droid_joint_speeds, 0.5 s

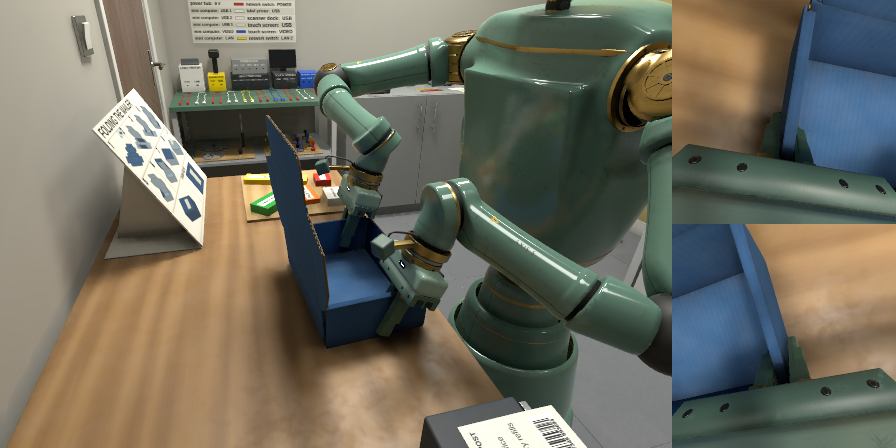R joints 88 27 -102 118 -155 97 72, 439 -73 838, 31 1 -95, -8 -100 -4, 12. L joints 38 37 -48 123 66 -116 92, 464 171 822, 42 -3 -91, -6 -100 0, 10. Torso joints 280. Base. Camera 703 612 1258, -30 -83 -47, -94 34 1

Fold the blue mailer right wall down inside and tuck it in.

[0.18, -0.15, -0.34, -0.02, -0.13, -0.10, 0.31, 0.94, 0.01, 0.00, 0.00, 0.00, 0.01, -0.01, 0.00, 0.96, -0.002, 0.000, 0.000, 0.000]
